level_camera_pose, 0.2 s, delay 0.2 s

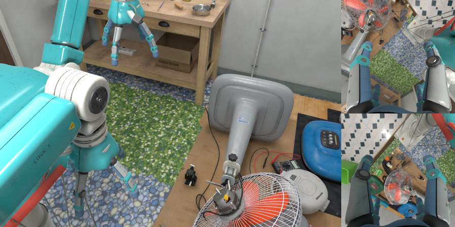R -133 466 323, 0 100 0, 38 0 92, 126, tips 0 -73 123, 72 0 123, 0 72 123, -72 0 123. L -104 357 650, 0 100 0, -39 0 -92, 126, tips 0 73 123, 73 0 123, 0 -73 123, -73 0 123. Camera 1776, 0 67 74, 100 0 0
R467617331500600500538500592126t500500500i500500500m500500500r500500500 L474589412500600500461500408126t500500500i500500500m500500500r500500500

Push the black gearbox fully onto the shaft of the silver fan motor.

R467618331 L474591412
